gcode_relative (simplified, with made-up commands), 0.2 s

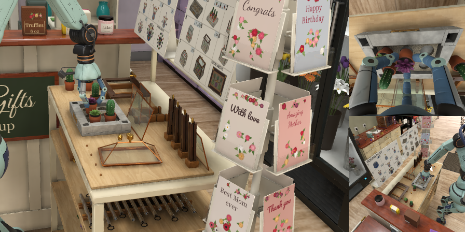R 366 113 941, 9 -6 -99, 56 83 0, 37, tips 0 -28 146, 19 11 146, -26 15 146. Base. Camera 3 -1603 1617, 35 86 -38, 93 -35 7

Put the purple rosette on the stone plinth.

G91 G1 X0.0 Y0.0 Z0.0 A0.0 B0.0 C0.0 S22.6
M100 (index) 0.2 -1.0 0.5
